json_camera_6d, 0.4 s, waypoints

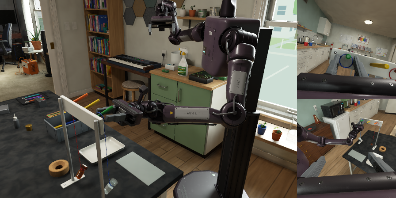R 69 -347 1165, -3 75 -66, -100 1 6, 110. L -136 49 692, -61 4 -79, -73 -41 55, 35. Camera 1467, 0 -92 -39
{"right": {"position": [0.069, -0.347, 1.165], "rotation": [-0.058, -0.658, -0.750, -0.998, 0.014, 0.065], "gripper": 0.110}, "left": {"position": [-0.136, 0.049, 0.692], "rotation": [0.302, -0.909, -0.286, -0.728, -0.414, 0.546], "gripper": 0.035}}

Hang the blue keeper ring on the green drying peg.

{"right": {"position": [0.069, -0.347, 1.165], "rotation": [-0.057, -0.659, -0.750, -0.998, 0.013, 0.064], "gripper": 0.110}, "left": {"position": [-0.136, 0.049, 0.693], "rotation": [0.303, -0.909, -0.286, -0.728, -0.414, 0.546], "gripper": 0.046}}
